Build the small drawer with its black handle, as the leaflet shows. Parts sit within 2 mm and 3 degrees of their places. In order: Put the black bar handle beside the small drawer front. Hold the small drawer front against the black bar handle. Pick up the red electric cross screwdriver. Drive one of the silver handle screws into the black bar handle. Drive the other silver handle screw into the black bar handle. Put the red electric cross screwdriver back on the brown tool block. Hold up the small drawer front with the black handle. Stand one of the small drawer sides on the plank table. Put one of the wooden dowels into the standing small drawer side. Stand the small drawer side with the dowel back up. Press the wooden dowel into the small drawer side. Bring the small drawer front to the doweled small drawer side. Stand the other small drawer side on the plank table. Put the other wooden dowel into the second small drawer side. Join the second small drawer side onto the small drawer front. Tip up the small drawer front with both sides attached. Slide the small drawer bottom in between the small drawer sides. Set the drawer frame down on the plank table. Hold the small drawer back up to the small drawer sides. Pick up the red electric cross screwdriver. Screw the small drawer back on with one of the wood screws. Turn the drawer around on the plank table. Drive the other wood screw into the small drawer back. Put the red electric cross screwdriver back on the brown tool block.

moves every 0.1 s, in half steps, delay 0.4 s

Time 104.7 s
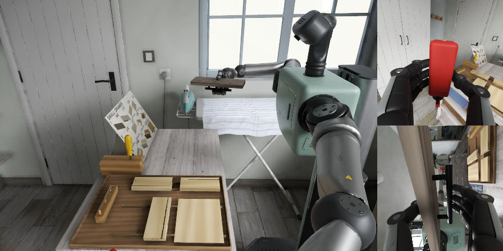C525 R534590567469501405500600501047t500466645i523531646m500531646r477531646e642579615 L468606318426498567567500574035t500528644i523475647m500475647r477474646e568587336

hold
hold
hold
hold
hold
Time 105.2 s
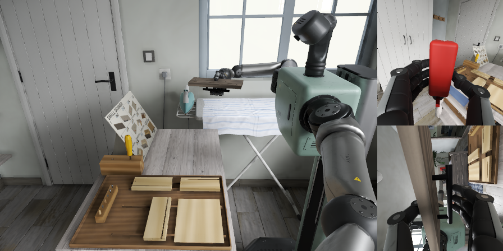C525 R532590565470501405500600501047t500466645i523531646m500531646r477531646e639579615 L471606315425498566566500575035t500528644i523475647m500475647r477474646e571587335

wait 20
R491512489 L493498520500496500500
R479522480 L486498539500494500500
R481518484 L488498538
R488510491500502500500 L495498526500498500500
R496508493 L501496521e490514506
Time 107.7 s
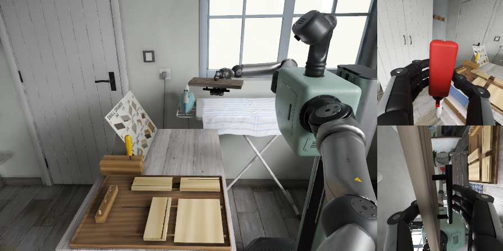C525 R532590565470501405500600501047t500466645i523531646m500531646r477531646e638579615 L470606315424498565565500576035t500528644i523475647m500475647r477474646e570588336

R498506492 L497498530500502500500e505530504
R495506491 L495500531e518544499
R491506493 L499496517500498500500e527552498
R492508495 L501492509e524544502
R496506493m500478494 L498492513
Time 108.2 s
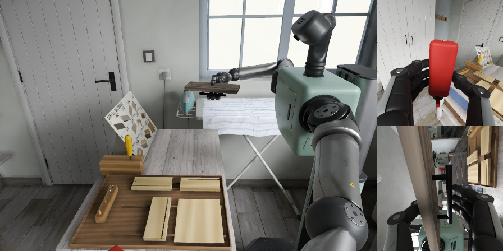C525 R527595561470501405500600501047t500466645i523531646m500531646r477531646e634579617 L467607323422498563563500578035t500528644i523475647m500475647r477474646e566592338

R493506492 L499492514499498503500
R493506492 L499494514501496502500
R493508492 L498498515
R493508492500502500500 L499496517501498502500
R485516486 L492498533499496503500e515550517
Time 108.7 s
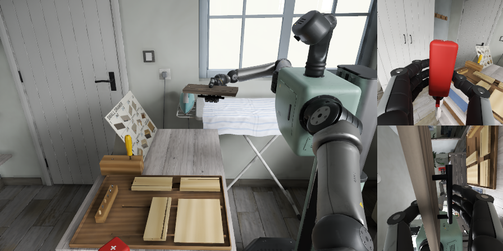C525 R525597558470501405500600501047t500466645i523531646m500531646r477531646e631579618 L466607328422499562562500578035t500528644i523475647m500475647r477474646e571604339

R469530472498502501500 L481500558500492500500t500466486e525576529
R456542461498502501500 L473502579500490500500e529584536
R449552454 L470502593501490502500e522582545
R446554449500502500500 L470500597501488502500
R444554450500504500500 L471498599501488502500
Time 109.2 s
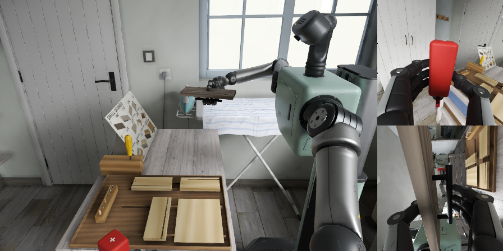C525 R520601555469501405500600501047t500466645i523531646m500531646r477531646e625579619 L464608334420499559559500580035t500528644i523475647m500475647r477474646e575618344

R444554450500504500500 L469500600501488502500
R446554449500504500500 L468500598500488500500
R446554449500504500500 L470500597500490500500
R445554447 L470500597501490502500
R445554447500504500500 L469502600501488502500
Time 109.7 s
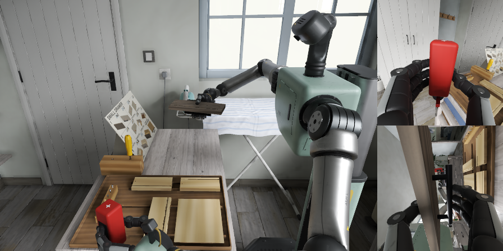C525 R505616541467501406500600501047t500466645i523531646m500531646r477531646e601581621 L454609359413499550550500587035t500528644i523475647m500475647r477474646e577638359

R443554448 L468504598500488500500
R443552448500504500500e414534461 L468502598500488500500
R445552447e417538454 L469502596501488502500
R447550450499504503500 L470502597501488502500
R459540459 L470502597500488500500
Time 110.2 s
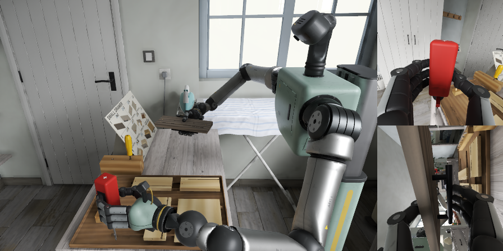C525 R488632527465501406500600500047t500466645i523531646m500531646r477531646e576589615 L444611386408499540540499592035t500528644i523475646m500475647r477474646e572649377

R472526473500502500500 L469500600500488500500
R487510487 L471502599500488500500
R500500496500502500500 L470502597500488500500
L469502596500488500500
R502496499 L469502596501488502500e476492573
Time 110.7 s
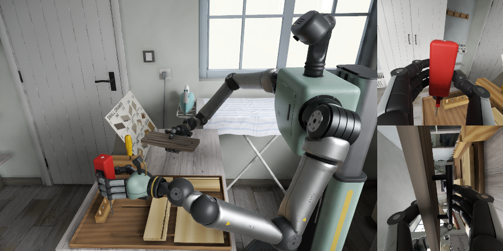C525 R474646514463500407499600500047t500466645i523531646m500531646r477531646e560598604 L434613413404499529529499596035t500528644i523475646m500475647r477474646e567655398

L468504598500488500500
L468504594500488500500
L469506589500490500500
L475508575498490501500
L484516554498492501500
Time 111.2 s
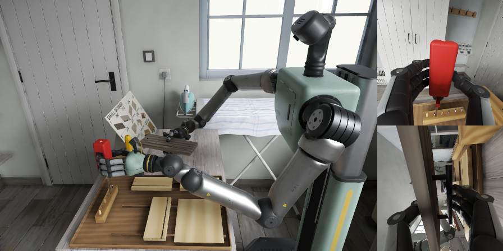C525 R473647514462500407500600500047t500466645i523531646m500531646r477531646e560599604 L424615440402500518518498598035t500528645i523475646m500475646r477474646e561655420

L491524536501494502500
L497522514
L500518504500500500500
hold
R503496498 L503500498
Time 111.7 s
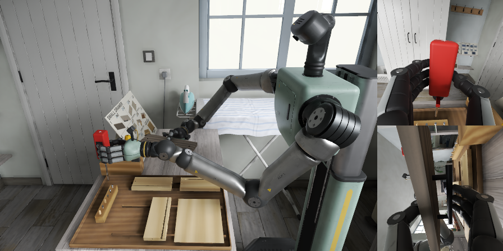C525 R473647514462500407500600500047t500466645i523531646m500531646r477531646e560598604 L417619460400500509509499600035t500528645i523475646m500475646r477475646e557650434

hold
hold
hold
L502496496
L501496495
L501494495
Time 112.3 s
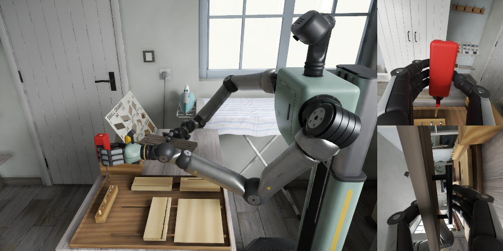C525 R473647514462500407500600500047t500466645i523531646m500531646r477531646e560598604 L416623462400500508508499600035t500528645i523475646m500475646r477475646e557650435

hold
hold
hold
hold
hold
hold
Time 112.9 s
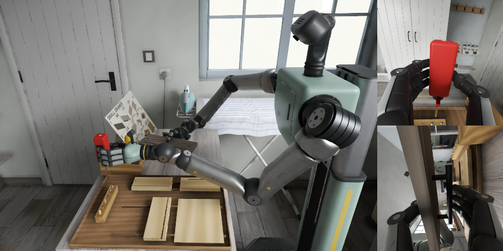C525 R473647513462500407500600500047t500466645i523531646m500531646r477531646e560598604 L416622461400500508508499600035t500528645i523475646m500475646r477475646e557650434

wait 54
Rt500536486
hold
hold
hold
hold
hold
hold
hold
hold
hold
hold
hold
hold
hold
hold
hold
hold
hold
hold
hold
hold
hold
hold
hold
hold
hold
hold
hold
hold
hold
hold
hold
Rm500478493
hold
hold
hold
hold
hold
hold
hold
hold
hold
hold
hold
hold
hold
hold
L503506493
L505514490
L504518488
Ri500480496 L503516489
L504516491
L503512493
Ri500480495 L502508496
L502508496e498500492
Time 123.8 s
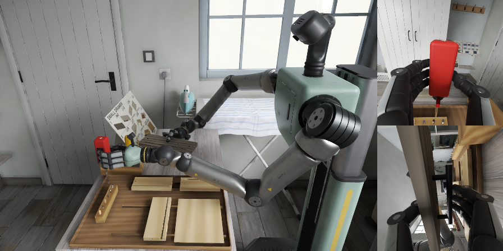C525 R473647513462500407500600500047t500466645i523531646m500531646r477531646e560598604 L416626460400500509509499600035t500528645i523475646m500475646r477475646e559651433

L503510498
L502512496
L503514498
hold
L502514496
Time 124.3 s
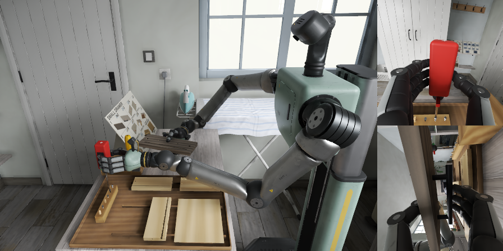C525 R473647514462500407500600500047t500466645i523531647m500531646r477531646e560598604 L416629459400499508509499600035t500528645i523475646m500475646r477475646e559652432

L502514496
hold
hold
hold
L503510498
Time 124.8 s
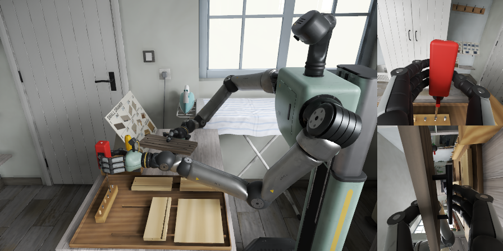C525 R473647514462500407500600500047t500466645i523531647m500531646r477531646e559599604 L417630459400499508509498600035t500528645i523475646m500475646r477475646e560652432

hold
hold
L503510501
Rm500478494
L500510500
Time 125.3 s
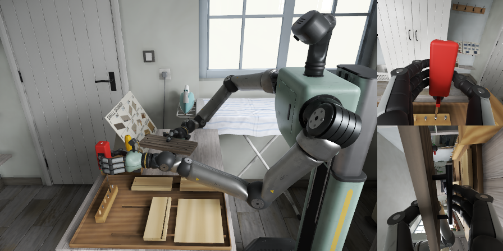C525 R473647513462500407500600500047t500466645i523531647m500531646r477531646e559599604 L417630459400499508508499600035t500528645i523475646m500475646r477475646e560652432

L499510498
L498510497
hold
L500510496
L501510495
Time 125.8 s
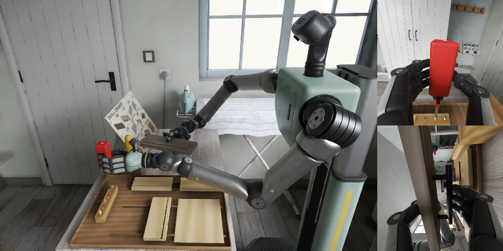C525 R473647513462500407500600500047t500466645i523531647m500531646r477531646e559599604 L417630459400499508508499600035t500528645i523475646m500475646r477475646e559652432

L503510493
hold
L504510495
L505510497
hold
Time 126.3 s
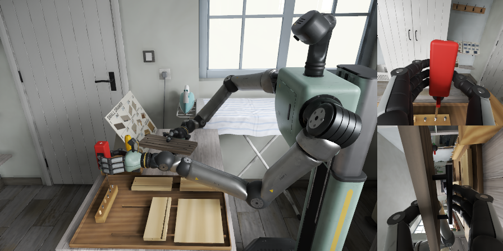C525 R473647514462500407500600500047t500466645i523531647m500531646r477531646e559599604 L416630459400499508508498600035t500528645i523475646m500475646r477475646e559652432

hold
L502510499
hold
Ri500479494 L502510499
L502510499
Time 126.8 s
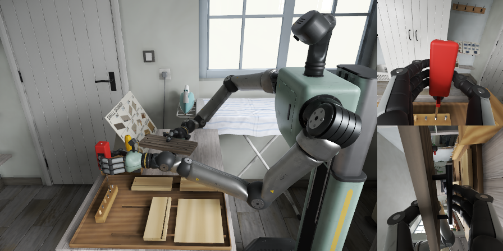C525 R473647513462500407500600500047t500466645i523531647m500531646r477531646e559599604 L417630458400499508508499600035t500528645i523475646m500475646r477475646e560652432

hold
hold
L503510498
L506510499
hold
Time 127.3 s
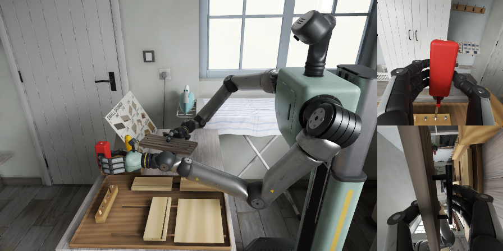C525 R473647513462500407500600500047t500466645i523531647m500531646r477531646e559599604 L417630459400499508508499600035t500528645i523475646m500475646r477475646e560652432

L503510501
L501510502
L498510501
L497510499
L498510497
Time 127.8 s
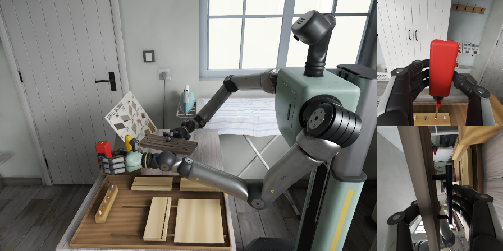C525 R473647514462500407500600500047t500466645i523531647m500531646r477531646e559599604 L417630459400499508508498600035t500528645i523475646m500475646r477475646e560652432

L500510496
L499510494
L500510493
L502510492
L505510492
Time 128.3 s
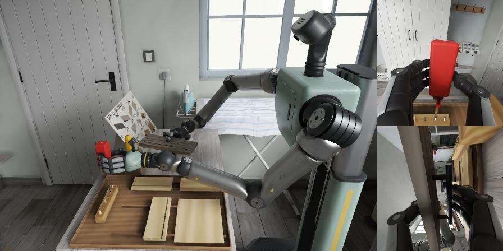C525 R473647513462500407500600500047t500466645i523531647m500531646r477531646e559599604 L416630459400499508508499600035t500528645i523475646m500475646r477475646e559652432

L506510494
L507510496
L506510499
L503510501
Rt500536487 L500510500
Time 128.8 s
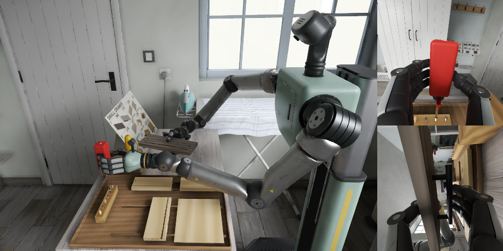C525 R473647514462500407500600500047t500466645i523531647m500531646r477531646e559599604 L416630458400499508508498600035t500528645i523475646m500475646r477475646e559652432

L500510500
hold
hold
hold
hold
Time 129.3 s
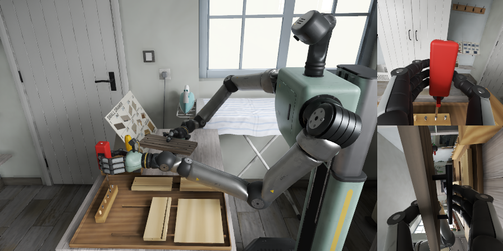C525 R473647513462500407500600500047t500466645i523531647m500531646r477531646e559599604 L417630459400499508508498600035t500528645i523475646m500475646r477475646e560652432

hold
hold
hold
hold
hold
